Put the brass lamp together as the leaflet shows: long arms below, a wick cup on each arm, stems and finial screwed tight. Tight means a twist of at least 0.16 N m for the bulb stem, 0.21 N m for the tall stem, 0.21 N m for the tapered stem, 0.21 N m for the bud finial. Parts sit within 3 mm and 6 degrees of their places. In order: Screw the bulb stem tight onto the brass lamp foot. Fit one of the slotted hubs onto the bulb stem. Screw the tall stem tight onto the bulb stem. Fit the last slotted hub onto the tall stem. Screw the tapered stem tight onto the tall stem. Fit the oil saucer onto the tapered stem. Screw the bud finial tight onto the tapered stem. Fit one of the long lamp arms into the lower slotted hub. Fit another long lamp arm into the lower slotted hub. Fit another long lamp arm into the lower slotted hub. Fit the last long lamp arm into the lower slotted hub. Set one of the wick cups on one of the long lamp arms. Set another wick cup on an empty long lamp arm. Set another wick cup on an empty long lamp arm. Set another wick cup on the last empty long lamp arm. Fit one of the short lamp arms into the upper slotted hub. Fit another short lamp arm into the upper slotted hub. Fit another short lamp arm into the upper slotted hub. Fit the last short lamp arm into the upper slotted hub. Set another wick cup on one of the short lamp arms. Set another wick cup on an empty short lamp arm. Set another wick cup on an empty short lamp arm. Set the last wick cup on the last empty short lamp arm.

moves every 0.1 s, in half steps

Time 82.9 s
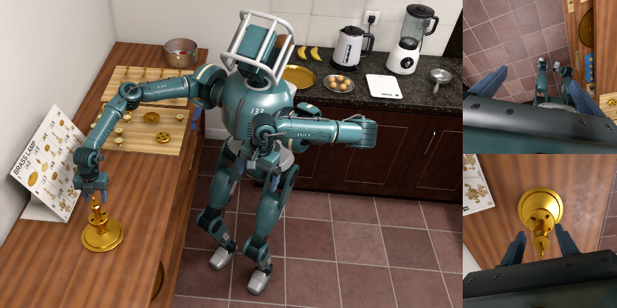C543 R392810507499600500600501501052e419743575 L533749479499600499418500557110e606707490

R500486605498494499500
R503494628498492499500
R504500636500488497500
R505508632498484499500
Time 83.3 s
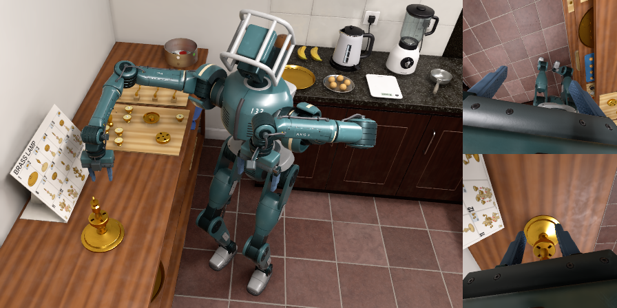C543 R393809534500600499600501509052e410738602 L533749479499600500418500557110e606707490

R506514633497482498500
R508518631497478498500
R512522632497472498500
R518526627497464498540
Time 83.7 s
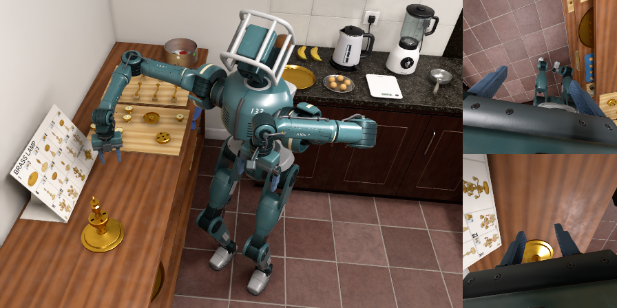C543 R395813562501600495596500527052e411744633 L533749479499600500418500557110e606707490

R521530627496458499500
R528536625494452498500
R539538621494444495500
R548540616493434492500
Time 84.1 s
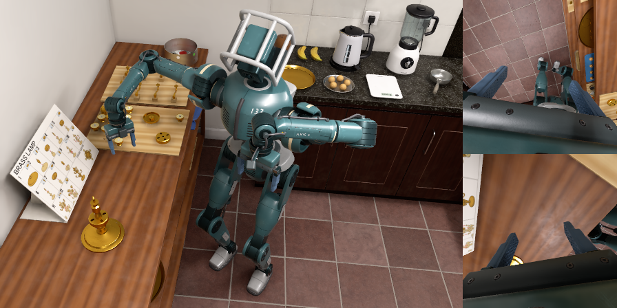C543 R402821589506599492579500562087e424758660 L533749479499600500418500557110e606707490

R557540615493426492500
R563540610493420492500e594538575
R569538609493414489500e594526565
R575536608496410486500e585512550
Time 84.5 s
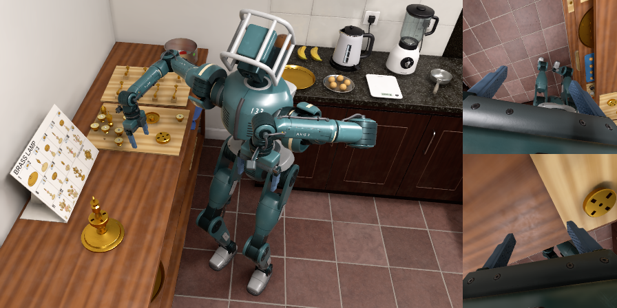C543 R416829613518598494530501596092e445766677 L533749479499600499418500557110e606707490

R573534610498410486500e580496544
R571534610500410487500e574484536
R566534609503414487500e565470531
R553532591503430490500e548470520
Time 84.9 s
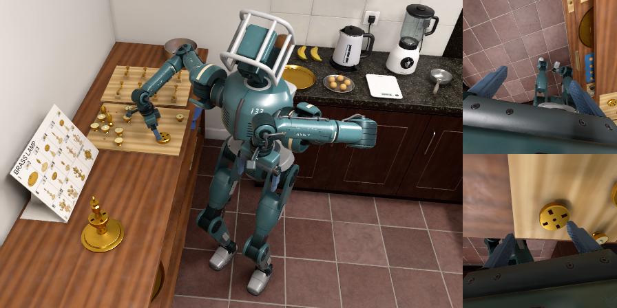C543 R431837636527596509467500594092e461763685 L533749479499600499418500557110e606707490

R534530560502454494500e525474510
R517524534502476497500e506476505
R506512512501490498500
hold
